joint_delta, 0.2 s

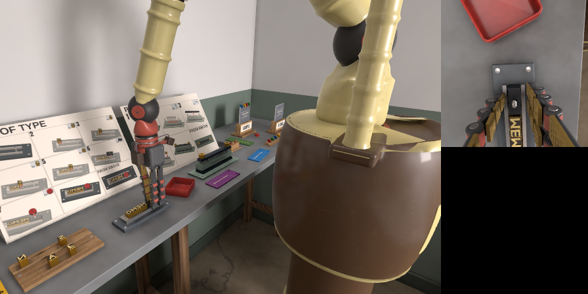R joints -33 40 31 91 1 18 -59, 481 295 893, -1 0 -100, -100 -1 1, 35. Torso joints 417. Base. Camera -107 710 1332, 57 -73 -36, -78 -62 2

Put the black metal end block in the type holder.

R500482497510500510499499 B500500500
